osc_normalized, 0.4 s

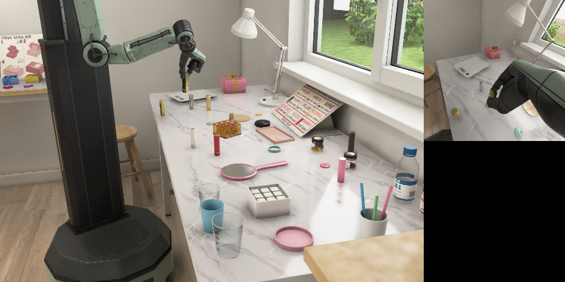R 141 388 200, -42 -9 -90, -23 97 1, 6, tips 19 37 148, 22 71 150, 8 54 76, -14 51 67. Base. Camera 1695 -603 553, -76 55 -34, 59 80 -3

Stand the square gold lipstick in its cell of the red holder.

[0.585, 0.087, 0.011, 0.003, -0.017, -0.103, 1.00, 0.011, -0.001, 0.000, 0.000, 0.000, 0.000, 0.000, 0.000, 0.000, 0.000, 0.006, 0.000, 0.000, 0.000, 0.000]
